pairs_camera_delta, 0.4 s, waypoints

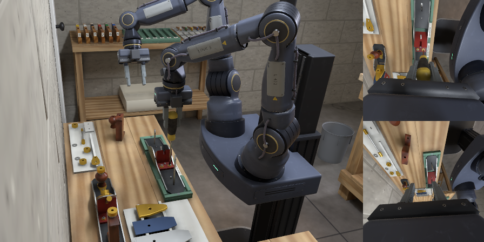R -167 -142 1351, 11 99 -1, 95 -10 29, 46. L -31 7 1179, -5 88 47, 96 -8 26, 29. Base. Camera 1612, 6 -88 -47

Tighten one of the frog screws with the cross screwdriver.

R: position x=+0 y=+0 z=+0 | L: position x=+2 y=+0 z=+0 rotation rx=-2.5 ry=+44.5 rz=+24.3 grip=-29 | base forward=+0 left=+0 turn_left=+0.0
